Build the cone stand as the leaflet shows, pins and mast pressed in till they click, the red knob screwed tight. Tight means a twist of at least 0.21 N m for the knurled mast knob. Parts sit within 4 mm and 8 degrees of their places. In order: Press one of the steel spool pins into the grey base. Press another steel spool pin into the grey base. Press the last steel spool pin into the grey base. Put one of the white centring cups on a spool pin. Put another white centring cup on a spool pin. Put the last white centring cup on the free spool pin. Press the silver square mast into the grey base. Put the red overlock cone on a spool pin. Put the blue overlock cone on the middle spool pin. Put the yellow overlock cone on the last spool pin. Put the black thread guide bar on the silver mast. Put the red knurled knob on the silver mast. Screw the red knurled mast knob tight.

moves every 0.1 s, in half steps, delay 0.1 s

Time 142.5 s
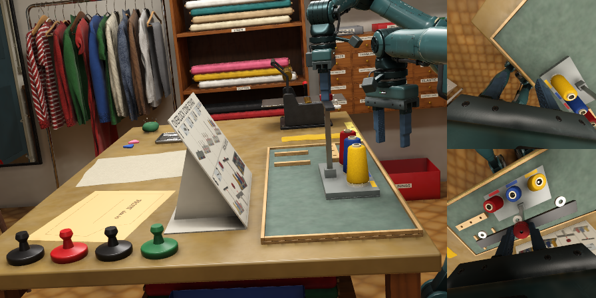C514 R561560601501600499466499406030e602494664 L585579540501600499450501586060e598523468

R500498500502554500500
R500498500502540500500
R500500500500490500500
hold
hold
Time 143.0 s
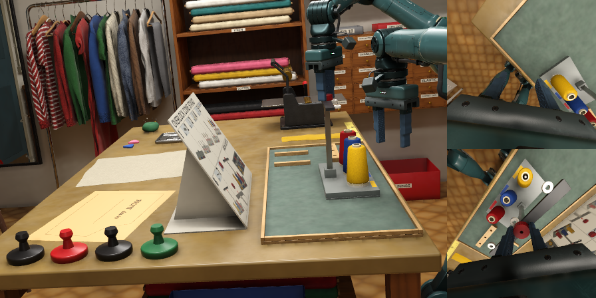C514 R561560601501600499440499420031e603491662 L585579540501600499450501586060e598523468

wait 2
R500500500500498500490
hold
R500500500500502500500
R500500500500512500500
R500500500500526500500
R500500500500534500500
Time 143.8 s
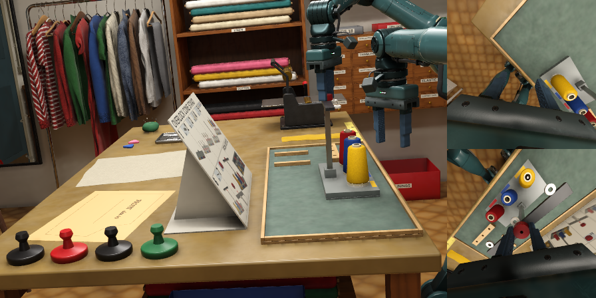C514 R561560601501600499439499421030e603492662 L585579540501600499450501586060e598523468

R500500500500500500500
hold
hold
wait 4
R500500500500500500500
R500500500500512500500
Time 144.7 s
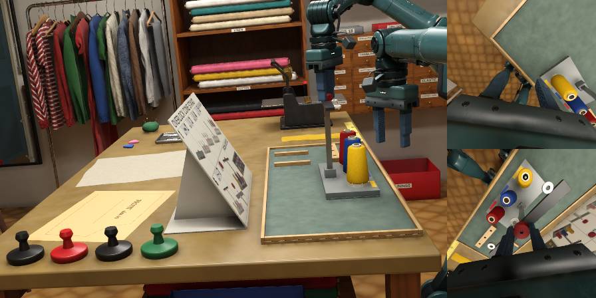C514 R561560601501600499436499423030e603491662 L585579540501600499450501586060e598523468

R500500500500526500500
R500500500500534500500
R500500500500534500500
R500500500500526500500
R500500500500518500500
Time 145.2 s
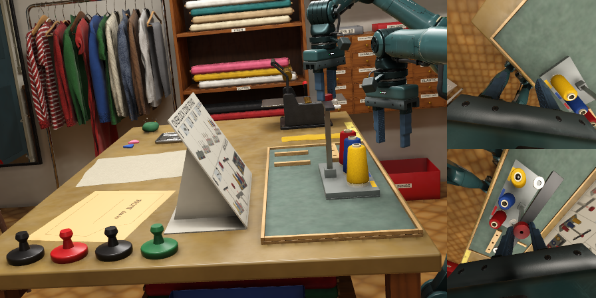C514 R561560601501600498421500439031e604490661 L585579540501600499450501586060e598523468

R500500500500514500500
R500500502500512500500
R500500502500512500500
R500500500500514500500
R500500500500520500500
